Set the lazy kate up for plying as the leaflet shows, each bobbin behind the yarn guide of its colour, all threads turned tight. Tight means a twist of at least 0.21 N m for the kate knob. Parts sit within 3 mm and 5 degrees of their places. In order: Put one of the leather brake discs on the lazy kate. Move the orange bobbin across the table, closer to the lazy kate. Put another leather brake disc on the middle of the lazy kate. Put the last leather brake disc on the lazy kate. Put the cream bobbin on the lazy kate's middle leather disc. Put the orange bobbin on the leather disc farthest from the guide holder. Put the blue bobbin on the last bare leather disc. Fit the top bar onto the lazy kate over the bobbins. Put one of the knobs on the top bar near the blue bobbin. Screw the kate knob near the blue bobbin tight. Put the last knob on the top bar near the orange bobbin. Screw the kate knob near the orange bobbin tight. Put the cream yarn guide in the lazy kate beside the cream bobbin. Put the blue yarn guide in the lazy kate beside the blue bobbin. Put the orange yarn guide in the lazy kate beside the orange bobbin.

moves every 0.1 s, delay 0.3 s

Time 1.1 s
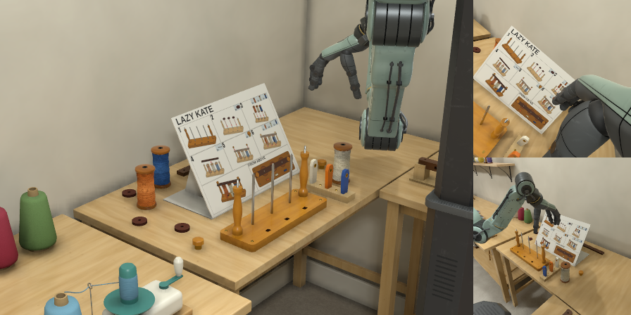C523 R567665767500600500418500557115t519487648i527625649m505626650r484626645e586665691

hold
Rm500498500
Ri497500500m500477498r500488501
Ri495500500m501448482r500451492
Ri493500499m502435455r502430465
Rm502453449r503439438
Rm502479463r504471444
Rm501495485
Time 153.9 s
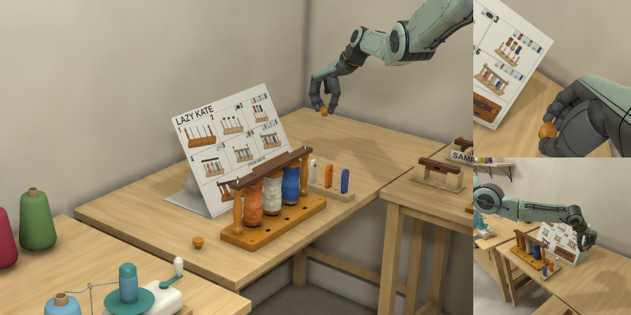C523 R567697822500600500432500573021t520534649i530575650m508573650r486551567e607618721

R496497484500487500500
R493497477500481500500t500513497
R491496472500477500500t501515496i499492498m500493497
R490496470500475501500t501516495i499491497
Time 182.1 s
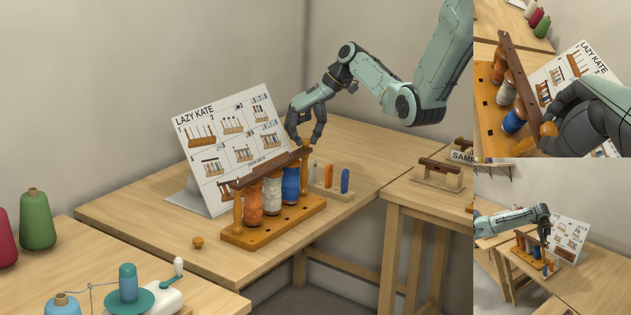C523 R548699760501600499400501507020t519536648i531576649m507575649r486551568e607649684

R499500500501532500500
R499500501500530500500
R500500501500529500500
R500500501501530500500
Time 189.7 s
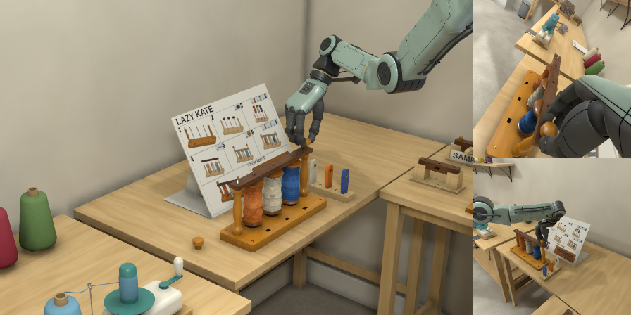C523 R548699760501600499419500442021t520536649i530576649m508576650r487549572e599635703

R500501501500539501500
R500501501500537500500r500501499
R500501501501535500500
R500501501501534500500
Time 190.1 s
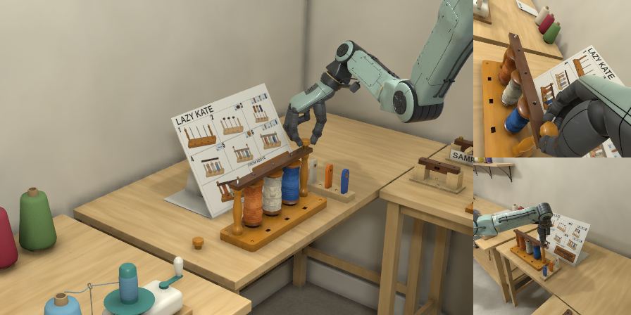C523 R548699760500600499400500497020t520536649i531575650m508576650r486550569e606647686

R500500501501533500500
R500500501500531499500
R500501501500530499500
R500501501501530500500
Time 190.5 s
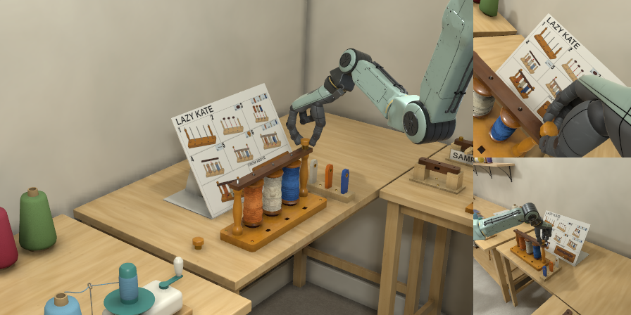C523 R548699760500600499413500549020t520536649i531575650m508576650r486551568e609654672

R500500501501530500500
R500501501500529500500
R500501501500529500500
R500501501500530500500
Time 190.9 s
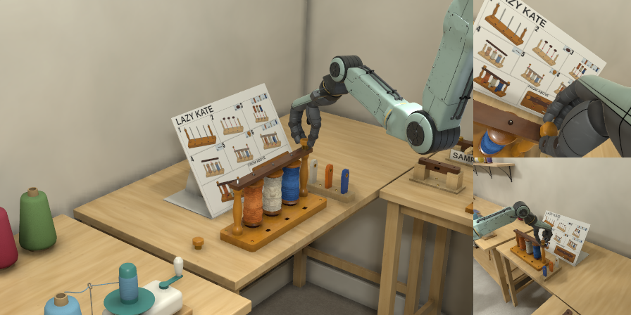C523 R547699760500600500445500583020t520536649i531575650m508575650r486551568e610656664

R500501501500531499500
R500501501500532499500
R500501501499533499500
R501501501499534500500
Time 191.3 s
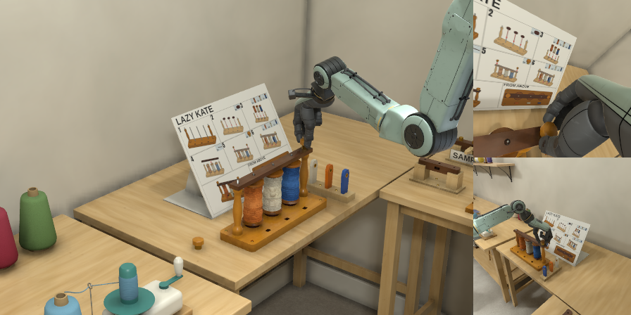C523 R547700760499600500487500599020t520535649i531575650m508575650r486551568e607656662

R501501501499537500500
R501501501499540499500
R500501501499541499500
R500501500499540499500
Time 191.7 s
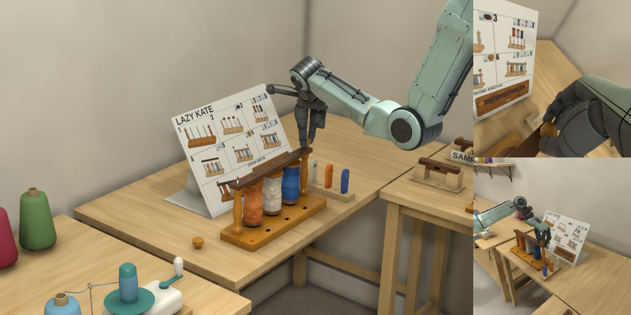C523 R547700760499600500536500593020t519535649i531575650m508575650r486551568e599653667

R501501500499540499500
R501500500499530499500
R501500500498514499500
hold
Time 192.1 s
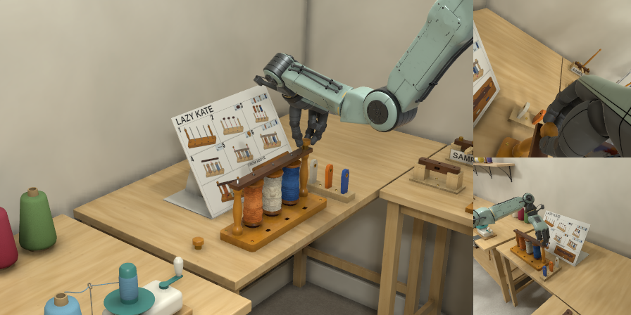C523 R547700761499600501583500556020t519535649i531574649m508575650r486551568e585645678

R501500500499500500500
Ri499495498
Rt501509498i500497499m500495498
R501501500499498500500t500499500i500500501m500499500
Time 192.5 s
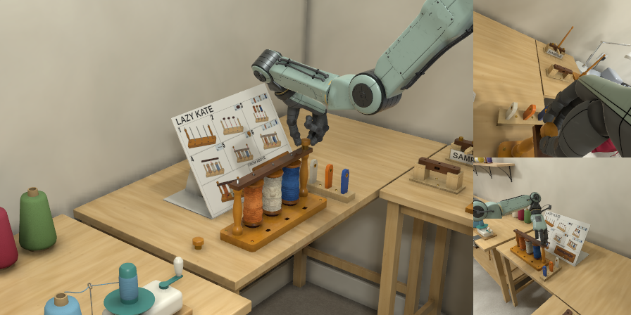C523 R547700761500600501595500532020t518535649i531574649m508575650r486551568e579639685

R501500500499496500500i500501500m500501500
R501500500500494500500
R500501500500485500500t500500499i500501500m500501500
R500501499500470500500t500500499i500502500m500502500
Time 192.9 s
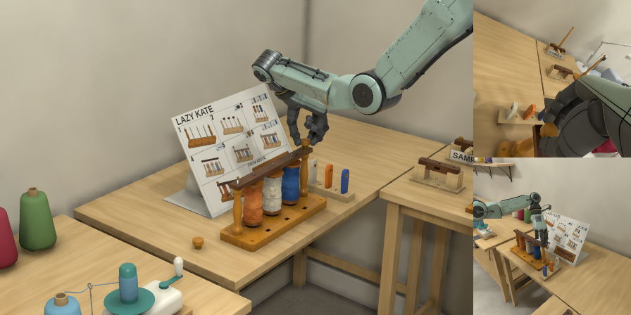C523 R547700761500600500594500533022t518534649i531575650m508576650r486551568e580639685

R501501499500461501500t500496500i500505500m500506500r500499501
R501500499500460501500t500496500i500505500m500506500r500498506
R501500499500460500500i500504500m500504500r500497508
R500500500501461500500t501500500m500501500r500498508
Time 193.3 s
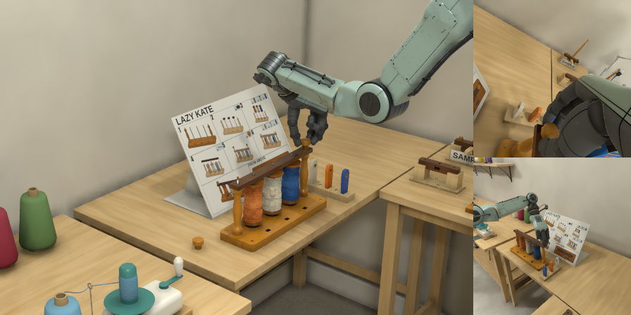C523 R547700761500600500583500556025t519532648i531576650m508577650r486551568e585644679

R500501500501463500500i500501500r500499506
R500500500500466501500r500500504
R500500499500467501500
R500500500500468501500
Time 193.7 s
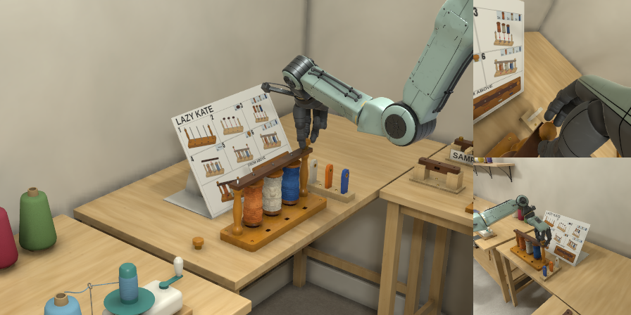C523 R548700761500600500537500593034t519529648i531581650m508583650r487548575e598652668

R500500500500469501500
R500500500500470501500
R500500500500470501500
R500500500500470501500
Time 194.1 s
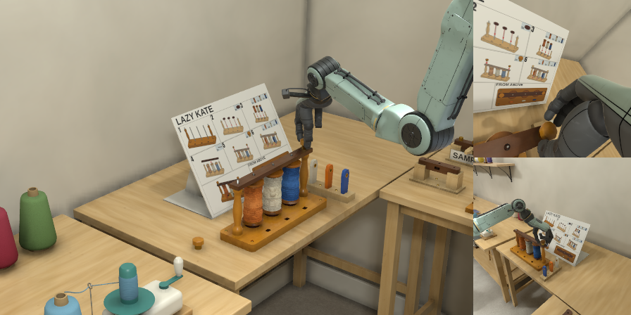C523 R548700760500600500487500599033t519530649i531582650m508583650r487548579e606655663

R500500501500470500500
R500500501500470500500
R500500500499470501500
R500501500499469500500
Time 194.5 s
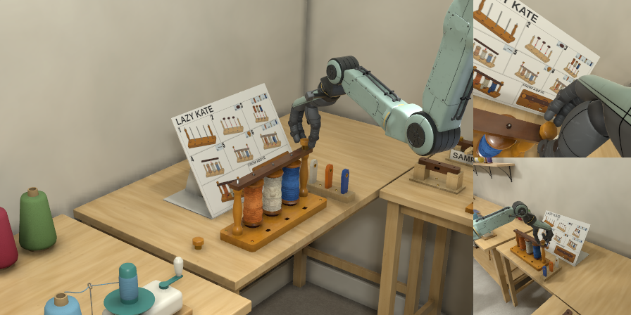C523 R547700760500600500444500583033t519530649i531582650m508583650r487548579e610656664

R500500501500467500500
R500500500499466500500
R501500500499464500500
R500500500499462500500
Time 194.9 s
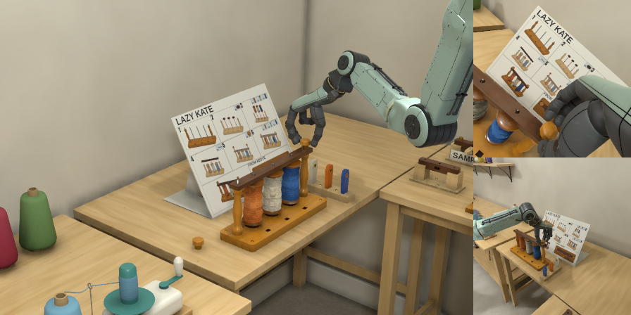C523 R547700760500600500412500548033t519530649i531582650m508583650r487548579e609654672

R500499500499460500500
R500499500499460500500
R500499500499460500500
R500500500500462499500
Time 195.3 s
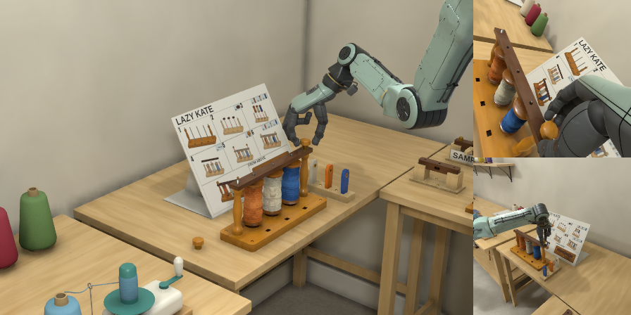C523 R548700760500600500400500496033t519530649i531582650m508583650r487548579e606647686

R500499500500466499500
R500499499499469499500
R500499500500471499500
R500499500500480500500
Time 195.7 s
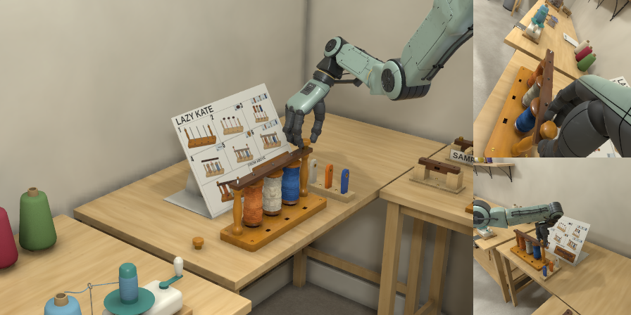C523 R548700761500600501420500440033t519530649i531582650m508583650r487548579e599635703

R500499500500492500500
hold
hold
Rm500499500
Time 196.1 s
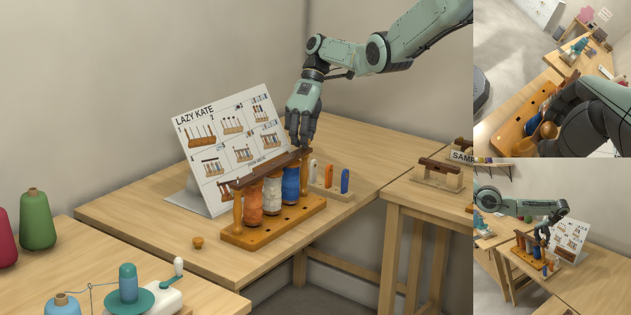C523 R548700761500600500451500413033t519530649i531582650m508583650r487548579e591622713

Rt500504500i500497500m500495500
Rt500505500i500496500m500495500
Ri500496500m500495500
Rt500504500i500496500m500494500
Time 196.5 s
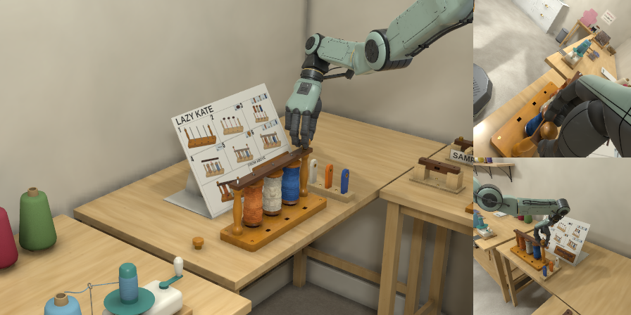C523 R548700760500600500452500412033t519530649i531582650m508583650r487548579e591622713

Rt500499500i500496500
Ri500495500m500500499
Rt500505498i500499499m500497498
Rt501514497i499497499m500494498r500500497
